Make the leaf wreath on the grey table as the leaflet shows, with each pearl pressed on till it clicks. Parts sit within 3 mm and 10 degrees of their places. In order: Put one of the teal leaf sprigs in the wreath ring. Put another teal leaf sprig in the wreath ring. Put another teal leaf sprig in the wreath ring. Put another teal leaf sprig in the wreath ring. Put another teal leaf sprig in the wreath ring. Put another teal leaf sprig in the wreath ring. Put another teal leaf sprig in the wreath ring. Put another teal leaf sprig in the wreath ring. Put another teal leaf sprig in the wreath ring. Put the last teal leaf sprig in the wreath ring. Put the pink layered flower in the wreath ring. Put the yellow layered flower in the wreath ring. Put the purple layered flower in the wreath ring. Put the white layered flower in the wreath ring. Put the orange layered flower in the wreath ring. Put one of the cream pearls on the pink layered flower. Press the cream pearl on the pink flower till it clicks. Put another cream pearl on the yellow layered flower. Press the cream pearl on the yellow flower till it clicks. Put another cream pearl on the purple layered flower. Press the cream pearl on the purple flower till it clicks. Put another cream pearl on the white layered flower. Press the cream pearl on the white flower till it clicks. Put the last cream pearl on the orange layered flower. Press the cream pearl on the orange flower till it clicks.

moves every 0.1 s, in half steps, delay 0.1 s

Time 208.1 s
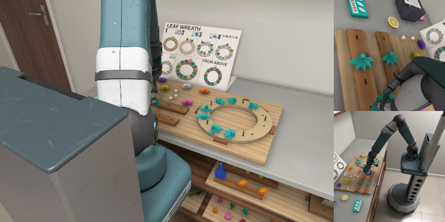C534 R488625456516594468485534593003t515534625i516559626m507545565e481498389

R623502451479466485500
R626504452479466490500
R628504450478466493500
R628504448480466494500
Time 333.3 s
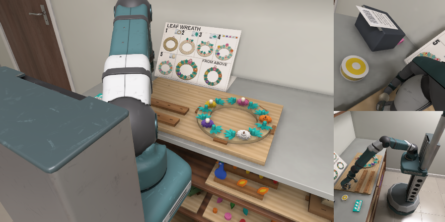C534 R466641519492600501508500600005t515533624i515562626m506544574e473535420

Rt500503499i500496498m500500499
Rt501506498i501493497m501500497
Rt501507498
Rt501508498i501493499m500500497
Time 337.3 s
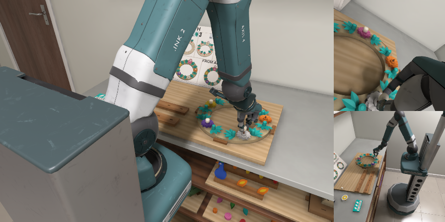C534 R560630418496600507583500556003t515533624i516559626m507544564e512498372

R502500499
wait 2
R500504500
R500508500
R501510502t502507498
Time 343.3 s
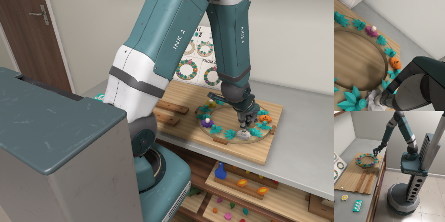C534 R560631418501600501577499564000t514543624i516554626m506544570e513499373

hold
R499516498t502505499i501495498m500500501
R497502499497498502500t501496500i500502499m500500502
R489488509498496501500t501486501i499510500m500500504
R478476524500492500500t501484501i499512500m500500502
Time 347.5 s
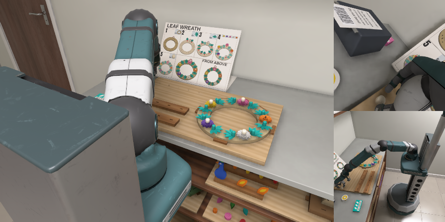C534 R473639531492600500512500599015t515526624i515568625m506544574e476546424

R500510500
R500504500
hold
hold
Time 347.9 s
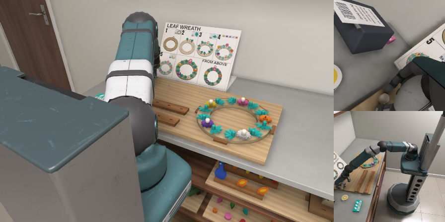C534 R473641532492600501512500599014t515526624i515567625m506544574e476547424

Rt500506500i500496500
hold
hold
Rt500504500i500496500
Rt500504500i500496500
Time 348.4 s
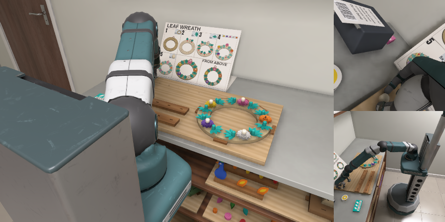C534 R473641532492600501512500599007t515531624i515564625m506544574e476547424

Rt500504500i500496500
Rt500504500i500495500
Rt500502499i500497499
Rt501506498i501493498m500500497
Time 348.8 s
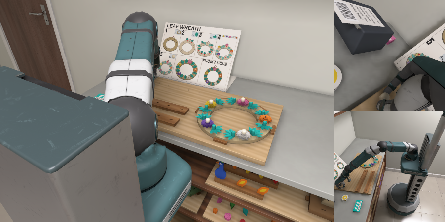C534 R473641532492600501512500599004t515534625i515562626m506544574e476547424

hold
Rt501507498i501493498m500500497
Rm500500497
Rm500500497
Rm500500497
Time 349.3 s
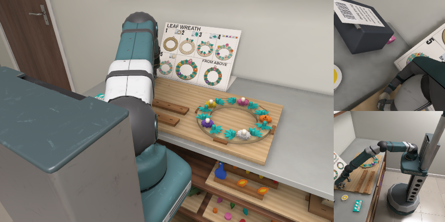C534 R473641532492600501512500599003t515535624i515561625m506544570e476547424

hold
R500496500m500500497
R500490500
R500476500
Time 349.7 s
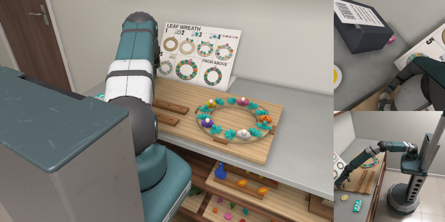C534 R473640532492600501512500599003t515535624i515561625m507544566e476546424

R500458500m500501498
R507448493
R520450482500502500500
R544462464500506500500
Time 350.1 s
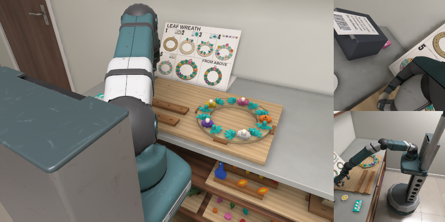C534 R474631530492600501512500599003t515535624i515561625m507545564e477538422

R571478447500512500500
R588490431500514500500
R599498421500516500500
R606500417498518501500
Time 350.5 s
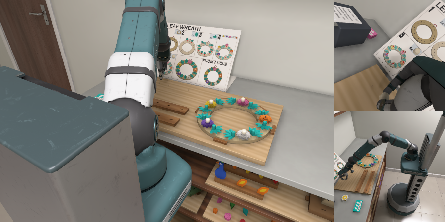C534 R491628516492600503522499598003t515535624i515561625m507545564e484525415

R607502416497520499500
R609504415497520499500
R610504416498522501500
R610502416500522500500
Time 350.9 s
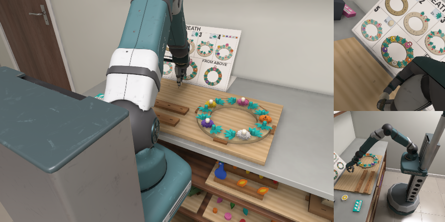C534 R513628499492600503537500593003t515535624i515561625m507545564e493516407

R610502416499522498500
R611502414497524499500
R611502414498524501500
R609504415500524500500
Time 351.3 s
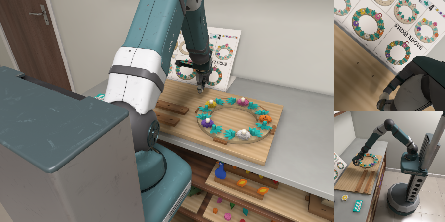C534 R535629481493600504552500585003t515535624i515561625m507545564e502511399

R612502415499524498500
R611502414499526498500
R611502414500526500500
R611502414500526500500
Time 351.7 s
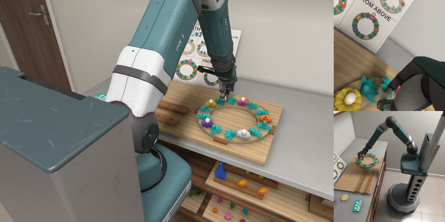C534 R558629463494600506567500574003t515535624i515561625m507545564e511509391

R611502414500526500500
R606504417500526500500
R597502422499522498500
R577502438499518498500
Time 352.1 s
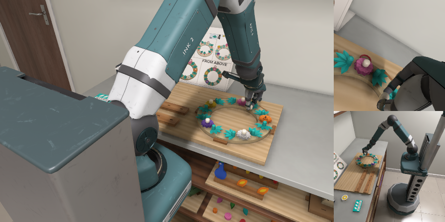C534 R581630445495600507581500559003t515535624i515561625m507545564e520510384

R552500459500512500500
R530500476
R515500486497502499500
hold
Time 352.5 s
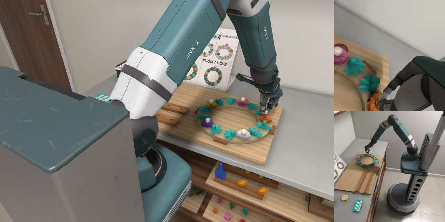C534 R586630441496600506583500556003t515535624i515561625m507545564e523510382

R503500498
R502500499
R502500499
hold
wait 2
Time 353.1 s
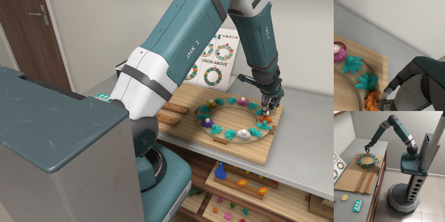C534 R586630440496600506583500556003t515535624i515561625m507545564e523510382

R500504500
R498508501
R498510501
R500510500
R500510500502502499500
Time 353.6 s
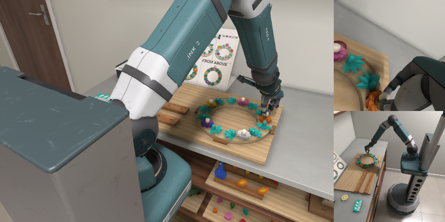C534 R586632440496600506583500556003t515535624i515561625m507545564e524511382

R500510500
R500508500500500500500
hold
R500502500
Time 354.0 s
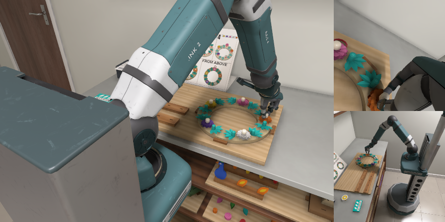C534 R586634440496600507583500556003t515535624i515561625m507545564e525512383

hold
hold
hold
Rt500503499i500496499
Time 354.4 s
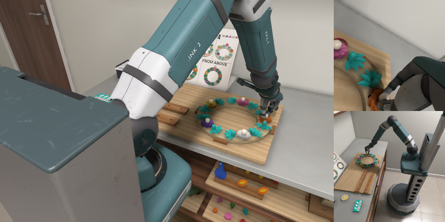C534 R586634440496600507583500556003t515535624i515561625m507545564e525512383

Rt501500500i500499500
Rt500498500i500502500
Rt500497500i500503500
Rt500498500
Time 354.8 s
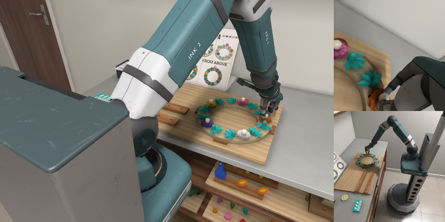C534 R586634440496600507583500556006t515533624i515562626m507545564e525512383

Rt500498500m500500501
Rm500499505
Rm500500504
R500494500t500499500m500499507
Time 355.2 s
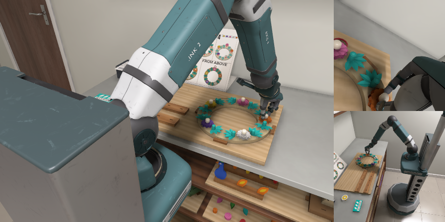C534 R586634440496600507583500556008t515531624i515564626m507544567e525512383

R500486500
R500478500496494498500m500499504
R501476502490482492500
R501480502489480490500m499500502
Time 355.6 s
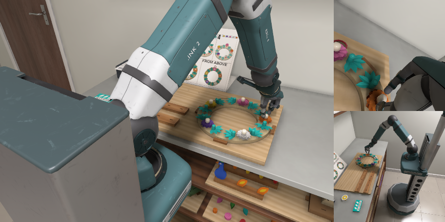C534 R586630440497600505581500558009t515530624i515564626m507543573e523510382

R501490502494488494500
hold
hold
hold
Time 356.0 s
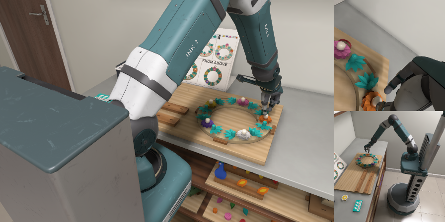C534 R587629440500600500576499564009t515530624i516564626m506543574e523510382

Rt500505500i500495500
hold
R500502500i500494500
Rt500504500i501494500
R500500500t500504500i501494500
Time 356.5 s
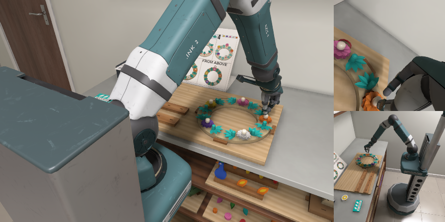C534 R587629440500600500577499564001t515535624i516558626m506543574e523510382

Rt500504500i501494500
Rt500504500i501494499
Rt500504500i500496499
Rt500504500
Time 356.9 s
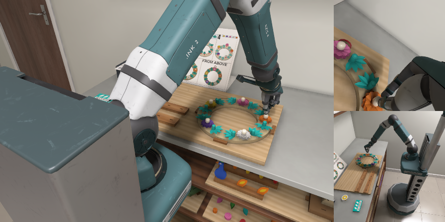C534 R587629440500600500577499564000t515539625i517552626m506543574e523510382

R500502500t500507497i501492497m500500499
R500504500t500504498i501494498m501500497
R500504500
R500504500i501495499m500500497
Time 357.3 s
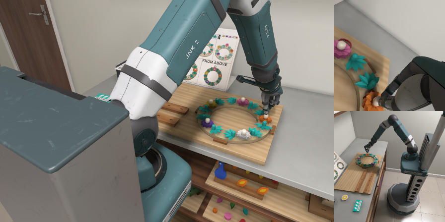C534 R587629441500600500577499564000t515540624i517551625m506544572e523510382

Rm500500497
R500504500m500500497
R500506500
R500510500
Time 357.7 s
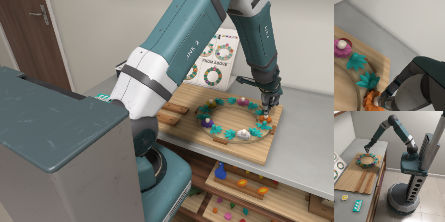C534 R587630441500600500577499564000t515540624i517551625m506544569e523510382

R499512498t500503499i500496499
R498514497498500501500
R495522496t501507498i501494498
R495526496m500500501
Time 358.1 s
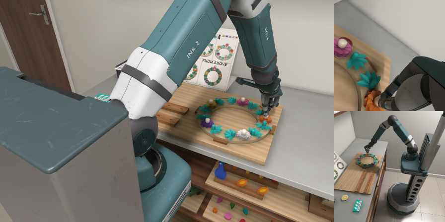C534 R587631441501600501576499564000t515539624i517550625m506544569e524511383

R494528494i501494498
R494528494m500500502
hold
hold
R494512494t501504499i501498499
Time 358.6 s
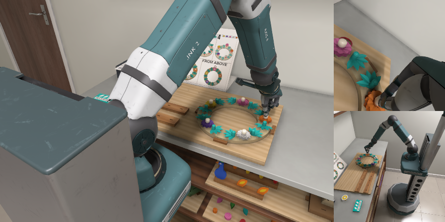C534 R587631441501600501577498564000t515539624i517550625m506543570e524511383

R490496495t500490501i499513502m500500502
R473482499498496501500t500476501i498529501m500500503
R450470504498492501500t500473501i498534500m500500503
R418466510500488500500t500477499i499526498
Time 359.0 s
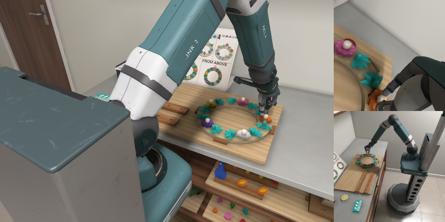C534 R579627441500600500574500567029t515517626i515578627m506543573e520507381

R389470517500482500500
R370470520500478500500
R361468521498476501500
R357468522499474503500
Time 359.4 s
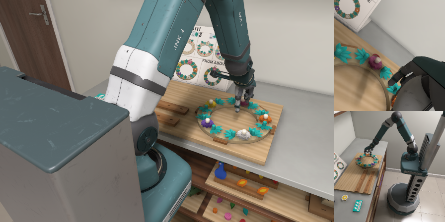C534 R556621444501600500564499577041t515508624i515586626m506543574e506498379

R355468523499472503500
R353468524498470501500
R352468522498468501500
R351470523501466502500
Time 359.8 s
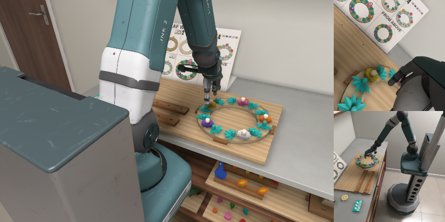C534 R527614448501600500546500589042t515508624i515586626m506543574e492491374

R349470524501466502500
R349468524499464503500
R351468523499464503500
R358470521499466503500
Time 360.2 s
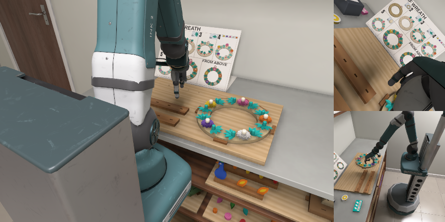C534 R498608452501600500522500598042t515508624i515586626m506543574e482488368

R370472520499470503500
R403480515499478503500
R439488509501486502500
R466494506
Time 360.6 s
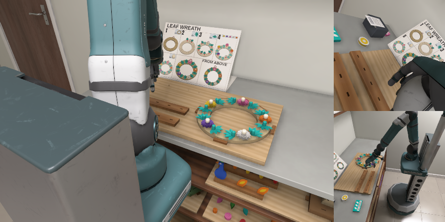C534 R478604455500600500505500600042t515508624i515586626m506543574e477487366

R481496503501496502500
R488500500
R493500500
hold
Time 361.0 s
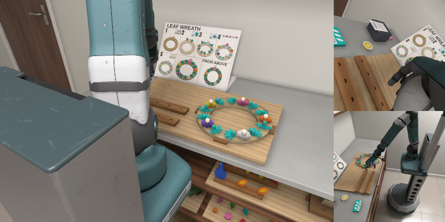C534 R476603455500600500504500600042t515508624i515586626m506543574e477487366

hold
hold
R516504495500504500500t500514500i500489500
R536508486500510500500
R565514472500518500500t500513500i500489500
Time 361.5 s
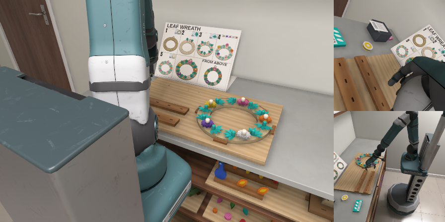C534 R479604454500600500507500600028t515517624i515578626m506543574e477487365

R593520459500524500500t500509500i500487500
R615524449499530498500t500508500i500489500
R627528446499534498500t500507500i500493500
R633530444500538500500t500503500i500496500
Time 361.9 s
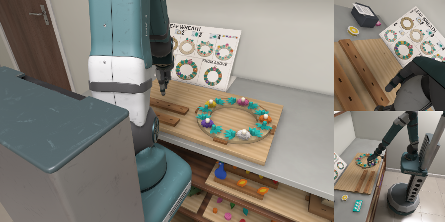C534 R497608446500600500524500597014t515526624i515566626m507543574e482487364

R637530442500538500500t500499500i500497499
R637528439499538498500t501504499i501493498m500500499
R637528439499538498500t500502500i500500499m500500501
R637528439499538498500
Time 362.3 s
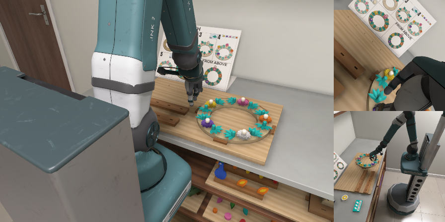C534 R523614435499600500550500587008t515529624i516561625m507543573e490488366

R636528438499536498500i499503501
R630528439501534497500
R619526444501530497500
R593528456499522498500
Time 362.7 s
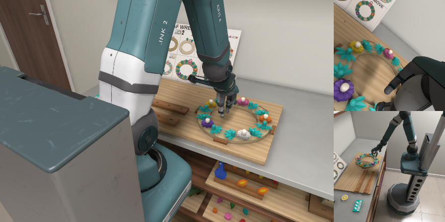C534 R552621422499600501572500569009t515530624i515564625m507543575e502492368

R563532469499514498500
R533530481
R513526491
R504518495
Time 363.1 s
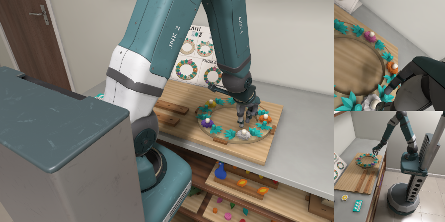C534 R560626419500600500576500565009t515530624i515564625m507543575e510496371

R502510496
hold
hold
hold
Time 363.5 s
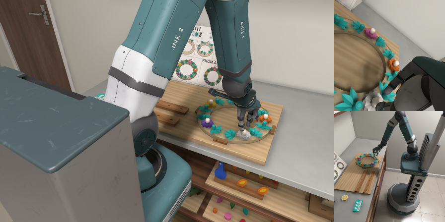C534 R560628418500600500576500565009t515530624i515564625m507543575e510497371

R499486498t500489500i500511500
R497466495t500478500i499522500
R490444485500502500500i500520500
R481428474
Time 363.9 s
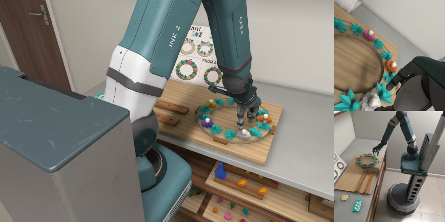C534 R558620416500600500577500564038t515510625i515584626m507543575e505493367

R473410463500504500500
R471402459
R477424468
R486456483498502501500
